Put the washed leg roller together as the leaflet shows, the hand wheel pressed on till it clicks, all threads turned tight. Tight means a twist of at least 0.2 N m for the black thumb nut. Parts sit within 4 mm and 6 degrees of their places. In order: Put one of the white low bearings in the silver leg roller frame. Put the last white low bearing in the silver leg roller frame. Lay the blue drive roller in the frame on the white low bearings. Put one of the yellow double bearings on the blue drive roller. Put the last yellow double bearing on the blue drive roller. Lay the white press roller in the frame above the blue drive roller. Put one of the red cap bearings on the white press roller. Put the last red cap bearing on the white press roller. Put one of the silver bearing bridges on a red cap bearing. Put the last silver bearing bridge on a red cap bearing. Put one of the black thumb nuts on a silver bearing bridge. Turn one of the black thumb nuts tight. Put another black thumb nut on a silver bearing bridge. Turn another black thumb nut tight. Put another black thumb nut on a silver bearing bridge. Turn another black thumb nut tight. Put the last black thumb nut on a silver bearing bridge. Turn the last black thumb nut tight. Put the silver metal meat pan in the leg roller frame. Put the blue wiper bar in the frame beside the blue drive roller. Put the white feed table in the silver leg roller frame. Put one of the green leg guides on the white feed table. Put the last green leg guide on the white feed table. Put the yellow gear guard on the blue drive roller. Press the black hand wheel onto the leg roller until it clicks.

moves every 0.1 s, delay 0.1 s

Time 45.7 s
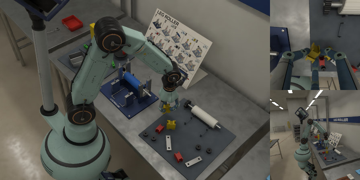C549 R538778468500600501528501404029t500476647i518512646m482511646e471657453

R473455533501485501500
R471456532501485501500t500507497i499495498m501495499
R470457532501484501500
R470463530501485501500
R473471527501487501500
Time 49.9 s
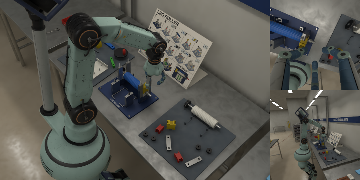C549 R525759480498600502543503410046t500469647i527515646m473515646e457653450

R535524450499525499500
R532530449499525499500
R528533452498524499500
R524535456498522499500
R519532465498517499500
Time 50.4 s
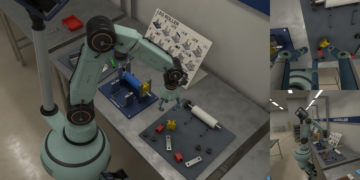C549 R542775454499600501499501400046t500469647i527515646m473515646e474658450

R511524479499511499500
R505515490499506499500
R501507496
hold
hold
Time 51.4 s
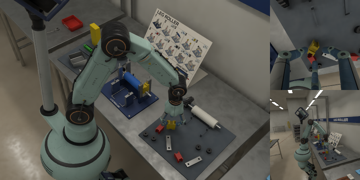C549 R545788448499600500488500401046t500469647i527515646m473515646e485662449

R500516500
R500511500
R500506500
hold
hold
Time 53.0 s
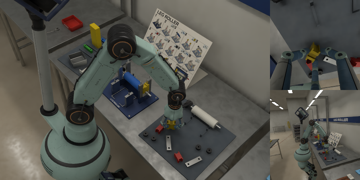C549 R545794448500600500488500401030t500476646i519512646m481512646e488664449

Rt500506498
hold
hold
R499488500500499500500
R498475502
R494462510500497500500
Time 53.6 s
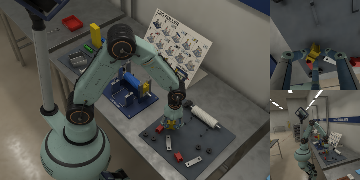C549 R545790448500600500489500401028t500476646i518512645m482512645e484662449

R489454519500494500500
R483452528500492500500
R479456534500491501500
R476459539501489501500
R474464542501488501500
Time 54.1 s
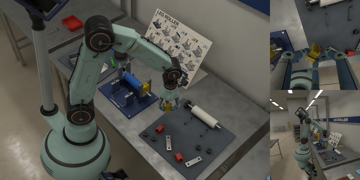C549 R537766462500600500502500400028t500476646i518512645m483512645e463654450

R472467544501488501500
R471470545501488501500
R468472546501487501500
R467474547501487501500
R465477547501487501500
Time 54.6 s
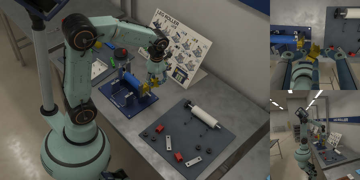C549 R521749486500600500526500403028t500476646i518512645m483512645e450652446

R465480546501487502500
R463483546501486502500
R461487547501486501500
R460493547501486501500
R461500545501486502500t500506498i497496499m502496499
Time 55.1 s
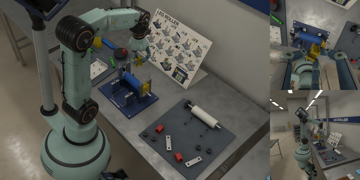C549 R501739512500600500550500413028t500476646i518512645m483512645e451652445

R467511537501488502500
R475521527501491501500
R486525515501495501500
R494523506501498501500
R498514502
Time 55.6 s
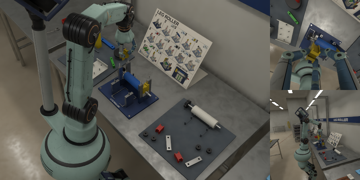C549 R487748526498600501563501423028t500476646i517512645m482512646e454653453

hold
hold
R500500500
R500502500
R500510501
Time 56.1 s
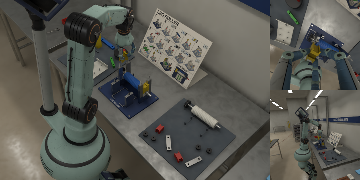C549 R487750527498600501563502423028t500476646i517512645m482512646e455653453

R501517501500499500500
R501518500
R500515500
R500514500
R500517500
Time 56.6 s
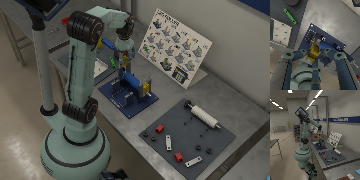C549 R487759527498600501564502423028t500476646i517512645m482511646e457654457

R500525500
R500532500i498495498
R500531500
R500525500
R500514500
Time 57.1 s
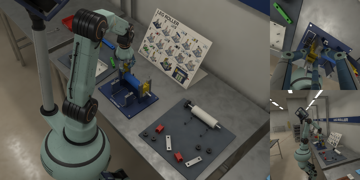C549 R487774527498600501564502423028t500476646i517511645m482511646e460657464

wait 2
Rt500505499i499496500m502497499
Rt500502500i499499500m501499500
Rt500499500i501501500m499501500
Rt500497500i503501500m497502500
Rt500496500i504501500m496502500
Ri503501500m497501500
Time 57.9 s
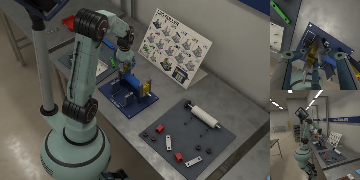C549 R487775527498600501564502423033t500473647i519513646m480513646e460657464

Rt500499500
Rt500500499i501501500m498501500
R500498500i502501500m498501500
R500487500i503501501m498501501
R501474500m498500501
R506460496500497499500i502500501
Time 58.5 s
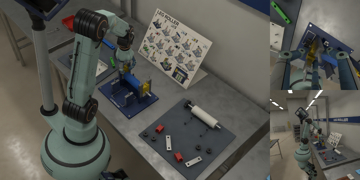C549 R487771527498600501564502423040t500471646i523514646m476515646e459656461

R513453491499494499500t500494500i507503500m494503500
R526458484498488499500t500483501i516508500m485508500
R539466478497482498500i514508500m486508500
R548479473497479497500t500490500
R553489469497477496500
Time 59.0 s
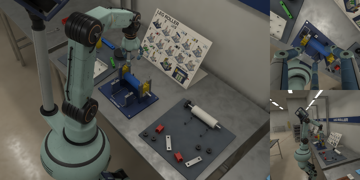C549 R501750519501600499579499439071t500456647i537521647m463522647e456653452

R553498468497476496500
R554504468498475495500
R555509468498475495500
R554512467498475495500
R553514469499476495500
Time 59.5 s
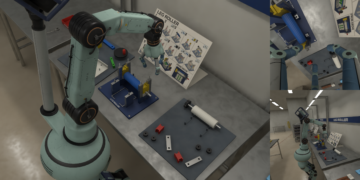C549 R530751501508600499598492481075t500454647i539523647m461523647e461655454

R553517468499476495500
R553520468499476495500
R552522469500476495500
R551524469501477495500
R551526470501478495500
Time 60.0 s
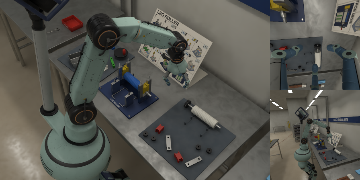C549 R559760484515599505595484526075t500454647i539523647m461523647e477660456

R551529470501478495500
R549532471501478495500
R544535473502480496500
R538537476502483497500
R526532484501489497500
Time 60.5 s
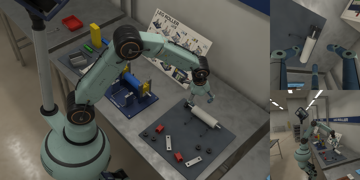C549 R584777469517597515577477560075t500454647i539523647m461523647e500673452

R513525492500494498500
R504515496
hold
hold
R500500500
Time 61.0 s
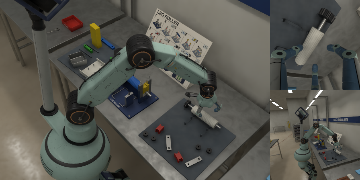C549 R590786465518597517571476566075t500454647i539523647m461523647e505677451

R500502500
R500508499
R500516499
R500521499
R500521500
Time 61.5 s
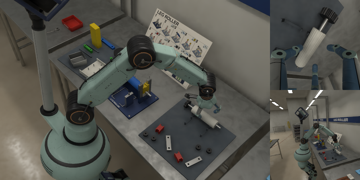C549 R590791465518597517571476566075t500454647i539523647m461523647e507680451

R500516500
R500512500
R500506500
hold
hold
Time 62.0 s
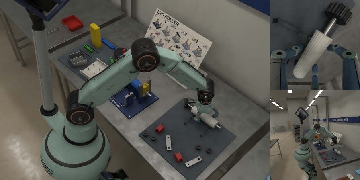C549 R590797465518597517571476566075t500454647i539523647m461523647e510682451

Rt500506500i495497500m505497500
Rt500512500i490494500m510494500
Rt500512500i490494500m511494500
Rt500504500i496498500m504498500
Rt500504498i494496498m505497498
Rt500513496i484490494m515491494
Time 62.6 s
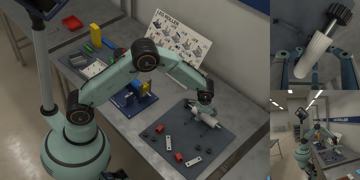C549 R589797465518597517571475566057t500463647i531519647m470518647e510682451

Rt500522492i475484488m524485488
Rt500522492i478486489m522486489
R500499500t500527491i480485490m520485490
Ri486487492m515486492
Ri488487493
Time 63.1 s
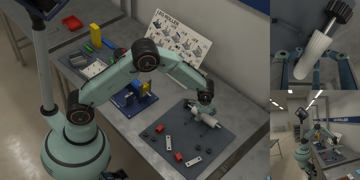C549 R590798465518597517571475566035t500464646i514515641m486514641e510682451

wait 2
Rt500526491m510487493
Rt500525491i490487493
R499497499t500524491i491487494m509487494
Rm508488494
Rt500524492
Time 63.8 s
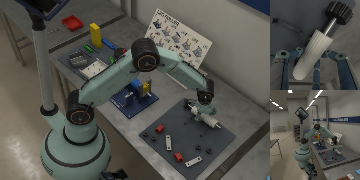C549 R589797465518597517571475566035t500464647i514515642m486515642e510682451

hold
Ri491487494
R500496500t500525491i490487493m509487493
R500487500t500526490i489486492m510486492
R499476500m511486492
R495464502
R489457505
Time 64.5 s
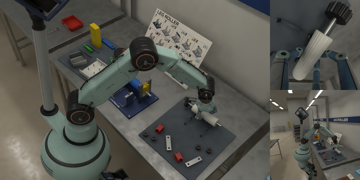C549 R589790465518597517571475566035t500464647i514515642m487515642e505678451

R477453512
R466452518
R458456523500501500500
R454461525
R451465527500501501500
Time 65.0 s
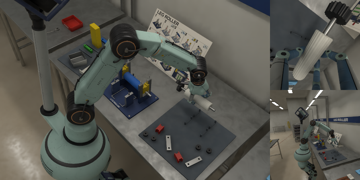C549 R573766474519597517572475565035t500464647i514515642m487515642e482662453

R450469528
R448472529
R446475529500501501500
R445478529
R445481530
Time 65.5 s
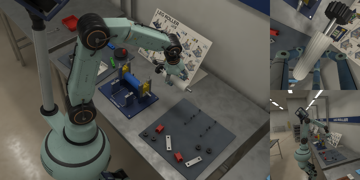C549 R545751490520597516573475564035t500464647i514515642m487515642e457653449

R444484531
R444489531500501502500
R443495532
R444502531
R452513527501501501500
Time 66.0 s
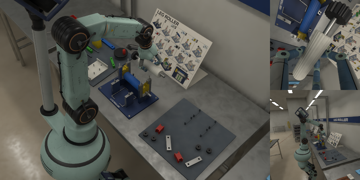C549 R514745507519597515574476563035t500464647i514515642m487515642e445651439

R463522522
R477525514
R489524506
R497514502
hold
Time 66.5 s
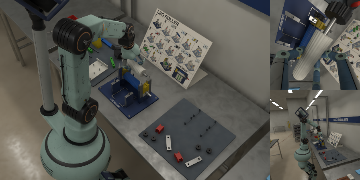C549 R500757515519597515574476562035t500464647i514515642m487515642e448651442

hold
hold
hold
hold
R500500500
hold
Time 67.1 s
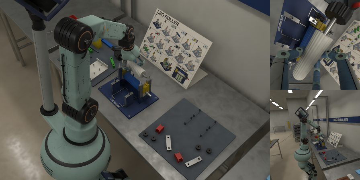C549 R500758515519597516574476562035t500464647i514515642m487515642e449651442

hold
hold
R499508499500500501500
R499518498501500501500
R499519498502500501500
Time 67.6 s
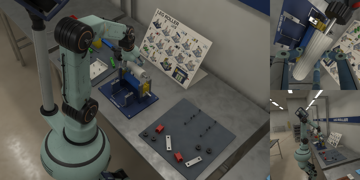C549 R500761515518597516575476562035t500464647i514515642m487515642e450652444

R499514498
R499510498
R499508499
R500508500
R500509500
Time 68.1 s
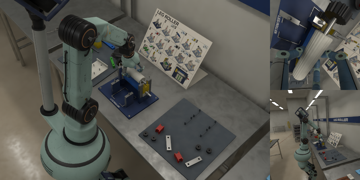C549 R500769514518597517575475562035t500464647i514515642m487515642e452652447

R500509500
R499508500
R499505500
hold
hold
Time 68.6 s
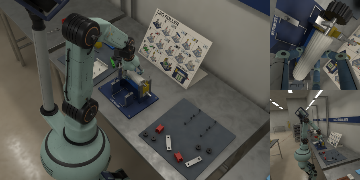C549 R500773514517597517575476562035t500464647i513515642m487515642e454653450

R500499500
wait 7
R500500500t500519494i492491495m508491495
Rt500506499i498497499m502497499
Rt500499500i501500500m499500500
Rt500497500i503501500m497501500
Rt500495500i506503501m494502501
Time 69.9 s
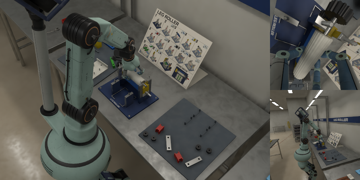C549 R500773515517597517575476562038t500462647i514516642m486516642e454653450

Rt500493499i517506503m483506503
Rt500496500i521505504m479507504
Rt500502500i514502503m480506503
R499498499m491500501
R496489496i501499501m499497501
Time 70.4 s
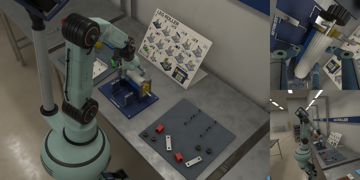C549 R500773514517597517575476562068t500458647i534521646m463524646e453653449

R494478494
R497467494500501500500m502498500
R504460494500504501500t500505500i496497500m506497500
R514458489499510502500m505497500
R523463481497516502500t500505500i495497500m505497500
